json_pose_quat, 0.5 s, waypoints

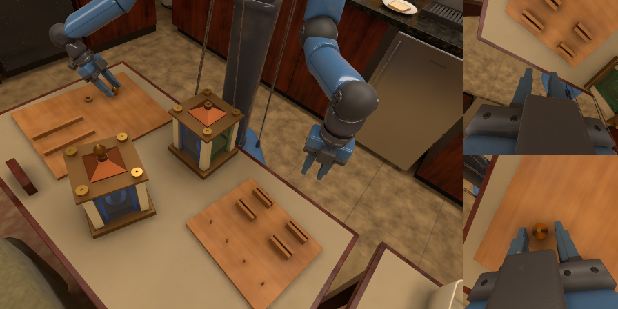R 324 -370 34, -12 58 -80, 98 21 0, 45. L 502 379 220, 0 0 -100, 1 -100 0, 28. Base. Camera 992 280 765, -62 -14 -77, -37 92 13
{"right": {"position": [0.324, -0.370, 0.034], "rotation": [0.244, -0.599, -0.737, -0.197], "gripper": 0.045}, "left": {"position": [0.502, 0.379, 0.220], "rotation": [0.000, 1.000, 0.004, 0.001], "gripper": 0.028}, "base": [0.000, 0.000, 0.000]}

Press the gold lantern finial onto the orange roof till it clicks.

{"right": {"position": [0.323, -0.363, 0.075], "rotation": [0.166, -0.612, -0.762, -0.132]}}
